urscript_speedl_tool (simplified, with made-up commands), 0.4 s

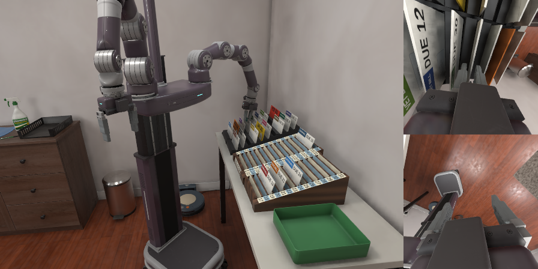R -279 277 750, 0 100 0, -64 0 -77, 94. L 286 545 1617, -18 98 -2, -98 -18 -6, 20. Base. Camera 671, -2 37 93, 100 5 0

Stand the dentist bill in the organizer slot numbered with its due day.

right: speedl(in_tool([0.000, 0.000, 0.000, 0.00, 0.00, 0.00]), a=5)
right: rq_move(0)
left: speedl(in_tool([0.001, 0.001, 0.002, 0.00, 0.00, 0.00]), a=5)
left: rq_move(243)
set_base([0.000, 0.000, 0.000])
